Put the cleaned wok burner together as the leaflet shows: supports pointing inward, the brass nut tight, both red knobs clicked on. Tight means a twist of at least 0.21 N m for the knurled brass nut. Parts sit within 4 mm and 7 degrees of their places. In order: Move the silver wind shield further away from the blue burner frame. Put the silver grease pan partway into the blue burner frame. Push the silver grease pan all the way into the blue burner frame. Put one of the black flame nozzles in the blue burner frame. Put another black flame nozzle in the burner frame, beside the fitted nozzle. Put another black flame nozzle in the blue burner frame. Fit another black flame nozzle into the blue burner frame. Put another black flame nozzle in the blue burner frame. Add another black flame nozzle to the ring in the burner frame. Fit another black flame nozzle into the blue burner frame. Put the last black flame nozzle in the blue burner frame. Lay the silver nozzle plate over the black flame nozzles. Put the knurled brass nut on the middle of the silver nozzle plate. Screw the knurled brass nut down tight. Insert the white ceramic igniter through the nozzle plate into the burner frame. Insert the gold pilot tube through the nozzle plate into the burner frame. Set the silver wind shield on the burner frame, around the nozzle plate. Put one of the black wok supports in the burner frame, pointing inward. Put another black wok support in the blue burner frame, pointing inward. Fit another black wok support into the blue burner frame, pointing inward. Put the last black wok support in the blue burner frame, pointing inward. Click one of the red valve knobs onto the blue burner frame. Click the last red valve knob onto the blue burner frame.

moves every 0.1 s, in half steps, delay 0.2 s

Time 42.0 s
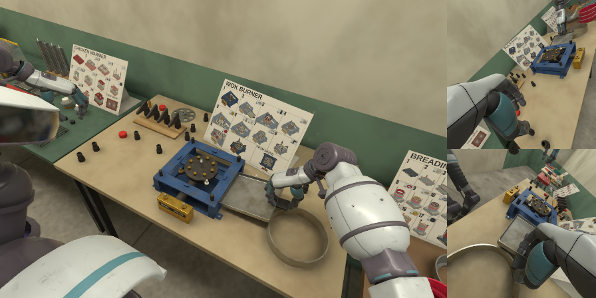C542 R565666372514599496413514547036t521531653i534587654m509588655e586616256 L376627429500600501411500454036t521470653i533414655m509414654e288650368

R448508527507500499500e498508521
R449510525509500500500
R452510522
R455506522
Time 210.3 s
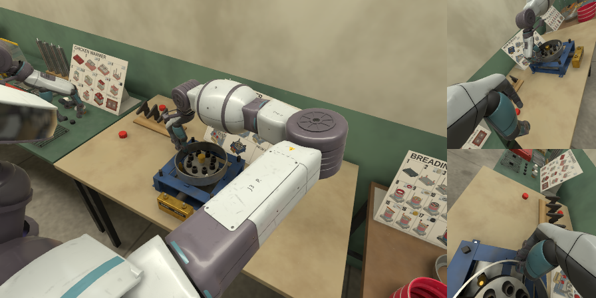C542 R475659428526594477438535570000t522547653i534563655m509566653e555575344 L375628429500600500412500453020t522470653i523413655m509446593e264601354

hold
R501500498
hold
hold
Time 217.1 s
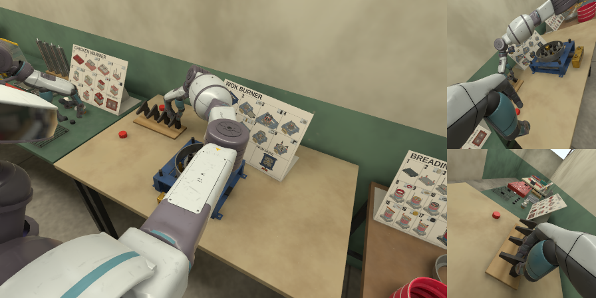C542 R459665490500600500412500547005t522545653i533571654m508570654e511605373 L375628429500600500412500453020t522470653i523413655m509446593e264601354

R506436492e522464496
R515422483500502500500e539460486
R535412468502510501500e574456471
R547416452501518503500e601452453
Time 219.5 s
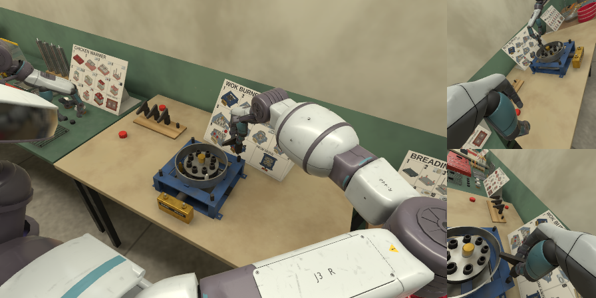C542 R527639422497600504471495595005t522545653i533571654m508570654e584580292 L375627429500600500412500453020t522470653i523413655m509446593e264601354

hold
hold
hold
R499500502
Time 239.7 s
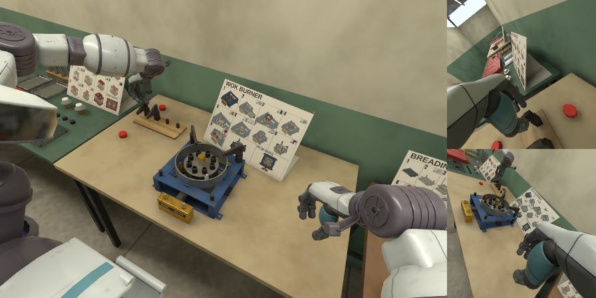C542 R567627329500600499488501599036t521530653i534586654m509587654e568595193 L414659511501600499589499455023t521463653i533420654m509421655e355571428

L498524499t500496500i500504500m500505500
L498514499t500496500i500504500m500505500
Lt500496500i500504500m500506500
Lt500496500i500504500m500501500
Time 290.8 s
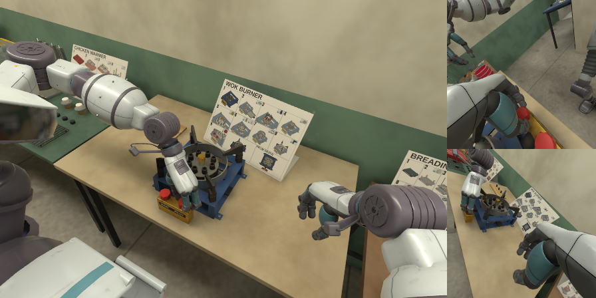C542 R567627329500600499488501599036t521530653i534586654m509587654e568595193 L480662367499600499432500573028t523467653i533419654m509418654e364584431

hold
L500510500
L500516500e502504501
L500518500t501475492e502506501
L500522500e502510501
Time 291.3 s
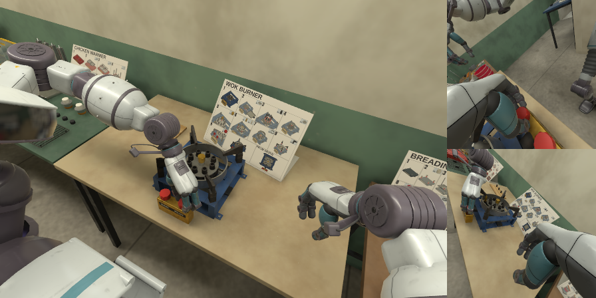C542 R567627329500600499488501599036t521530653i534586654m509587654e568595194 L480663367500600499432500573028t523467653i533419654m509418654e364584431

L500524500e502512501
Le502510501
L499522502
L499520502
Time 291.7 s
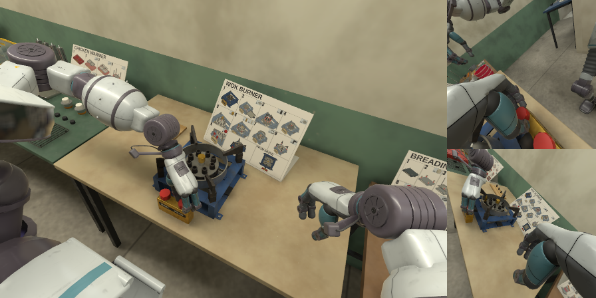C542 R567627329500600499488501599036t521530653i534586654m509587654e567594193 L480664367500600499432501573028t522468653i533420654m509419653e365585431

L499514502
L499508502
L499502502
L499496502
L499496502e497492501
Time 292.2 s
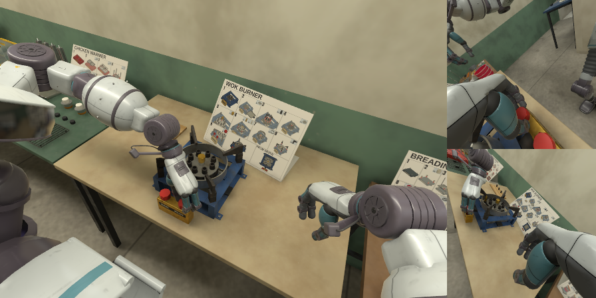C542 R567627329500600499488501599036t521530653i534586654m509587654e567594193 L480663367500600499432500573028t522468653i533420654m509419654e364585431

Le500494500
hold
hold
hold
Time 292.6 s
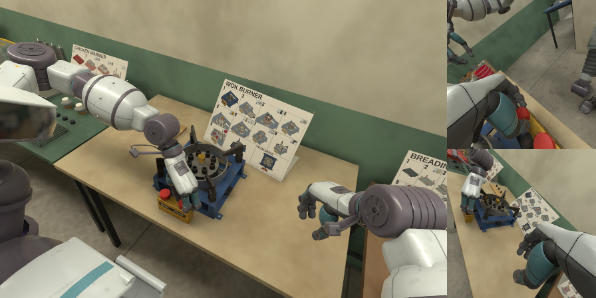C542 R567627329500600499488501599036t521530653i534586654m509587654e567594193 L480663367500600499432500573028t522468653i533420654m509418654e364584431

Lt501487497i500506499m500506498
L499496502t500501500i500501500m500501500
Li500499500m500499500
hold
L500498500t500501500i499500500m500500499
Li499500500m500500499
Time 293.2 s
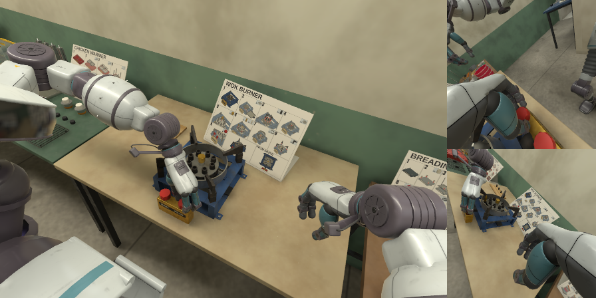C542 R567627329500600499488501599036t521530653i534586654m509587654e567594193 L480663367499600499432500573032t522469653i534418655m509417655e364584431

Lt500505500i500495500m500495500
L500496500t499508500i500490499m500490500
L497484501t499510500i501487499m500488500
L491468504t499509500i500489500m500491500
L481446510e466472496
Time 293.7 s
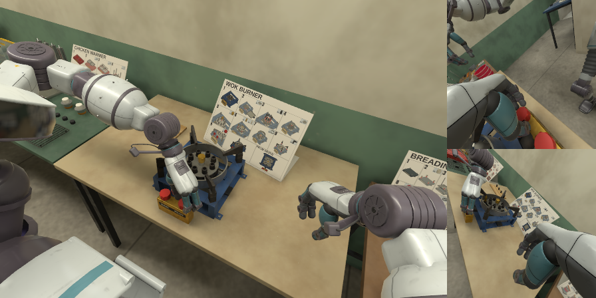C542 R567627329500600499488501599036t521530653i534586654m509587654e567594193 L480662367499600499432500573042t522474653i533412654m509411654e364584431

L468430517e450466492
L456416524e437466487
L446414530e425468484
L437418535e415474476
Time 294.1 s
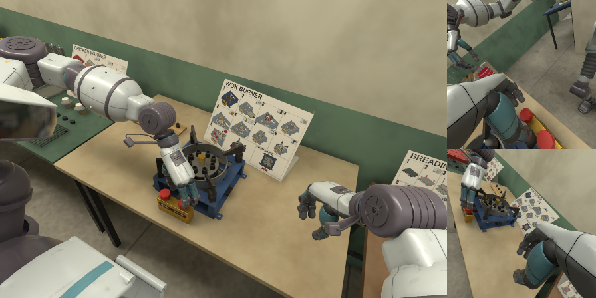C542 R567627329500600499488501599036t521530653i534586654m509587654e567594193 L476653369500600499432500573060t521482653i533402654m509402654e358579430

L430424540i501500500e410480473
L419442543e404490468
L414458548e401502464
L416480544e408510464
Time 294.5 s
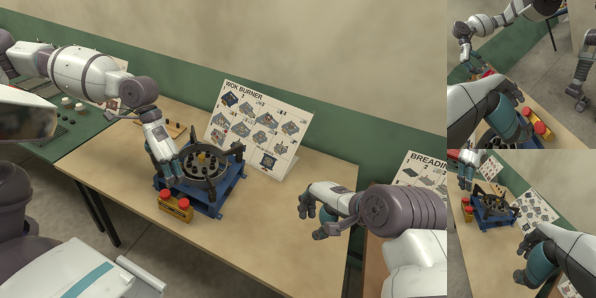C542 R567627329500600499488501599036t521530653i534586654m509587654e567595193 L464636375500600499432501573060t521482653i533402654m509402654e341574425

L425492540e421512466
L443500531498500504500e444508473
L459502522
L480502512
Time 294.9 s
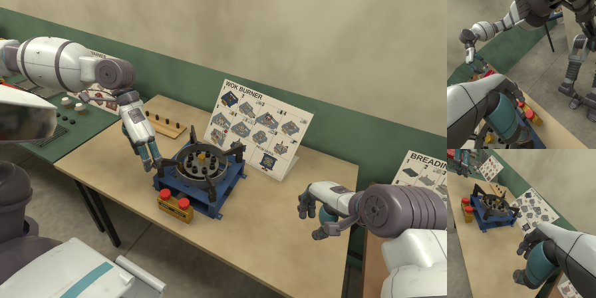C542 R567627329500600499488501599036t521530653i534586654m509587654e567595193 L448630384501600499432501573061t521483653i534402654m509402654e322575418

hold
hold
hold
hold
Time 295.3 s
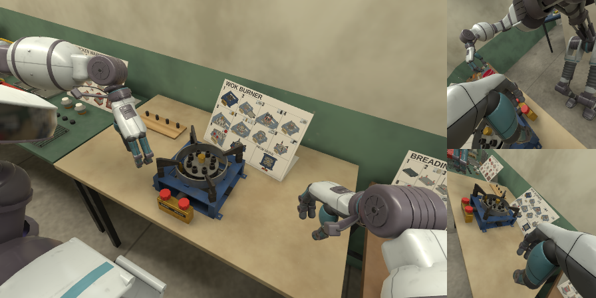C542 R567627329500600499488501599036t521530653i534586654m509587654e568595193 L442630387500600498432501573061t521483653i534402654m509402654e317576415

hold
hold
hold
hold
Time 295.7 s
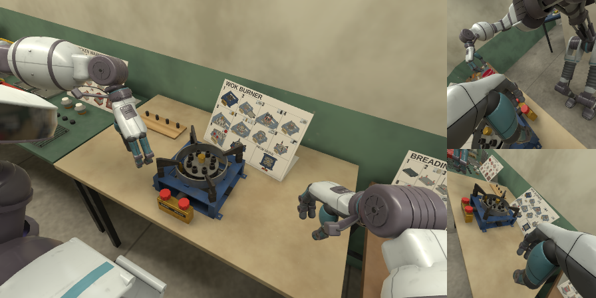C542 R567627329500600499488501599036t521530653i534586654m509587654e568595194 L442630387499600499432501573061t521483653i534402654m509402654e317576415

hold
hold
hold
hold
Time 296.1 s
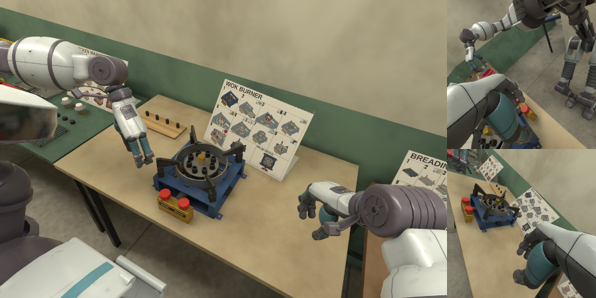C542 R567627329500600499488501599036t521530653i534586654m509587654e568595194 L442630387499600499432501573061t521483653i534402654m509402654e317576415

done
